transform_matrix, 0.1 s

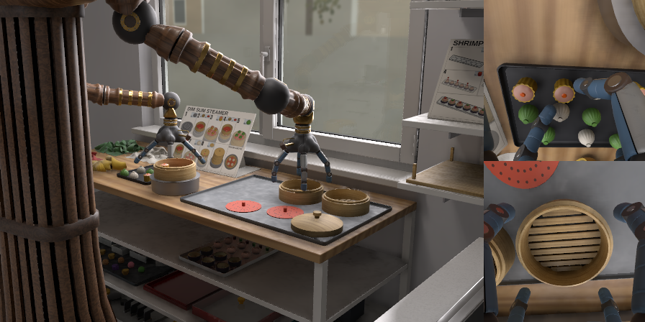R 713 -473 83, 0 0 -100, 86 52 0, 186, tips 0 -103 179, 103 0 179, 0 103 179, -103 0 179. L 705 166 50, -3 3 -100, -77 -64 0, 46, tips 0 33 179, 146 0 158, 0 -33 179, -146 0 157. Base. Camera -1127 -1369 670, 82 52 -25, 53 -85 0
right matrix: -0.515 0.857 -0.005 0.713 0.857 0.515 0.002 -0.473 0.004 -0.003 -1.000 0.083; gripper: 0.186; thumb: 0.000 -0.103 0.179; index: 0.103 0.000 0.179; middle: 0.000 0.103 0.179; ring: -0.103 0.000 0.179
left matrix: 0.636 -0.771 -0.031 0.705 -0.770 -0.637 0.031 0.166 -0.043 0.004 -0.999 0.050; gripper: 0.046; thumb: 0.000 0.033 0.179; index: 0.146 0.000 0.158; middle: 0.000 -0.033 0.179; ring: -0.146 0.000 0.157
base: 0.000 0.000 0.000

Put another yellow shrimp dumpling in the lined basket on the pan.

right matrix: -0.515 0.857 -0.005 0.712 0.857 0.515 0.002 -0.473 0.004 -0.003 -1.000 0.083
left matrix: 0.637 -0.771 -0.029 0.705 -0.770 -0.637 0.031 0.166 -0.043 0.003 -0.999 0.038
